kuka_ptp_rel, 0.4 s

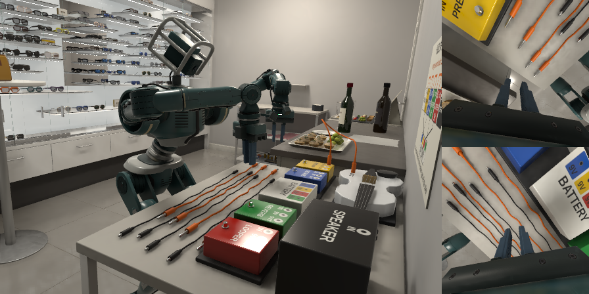R joints 103 32 -91 86 -79 91 -20, 514 -131 927, 4 8 -100, 96 -27 1, 16. L joints 128 41 -118 105 -64 87 -2, 427 201 942, -4 7 -100, -84 -54 -1, 21. Torso joints 262. Base. Camera 1045 -934 1179, -61 76 -22, 77 64 4

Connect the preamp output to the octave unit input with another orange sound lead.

R: PTP_REL {A1 1.43, A2 8.48, A3 -2.96, A4 4.06, A5 -4.16, A6 6.74, A7 -12.41}
L: PTP_REL {A1 -0.63, A2 -7.49, A3 -0.83, A4 1.70, A5 0.61, A6 2.14, A7 -0.12}
SET_torso({t1 0.8})
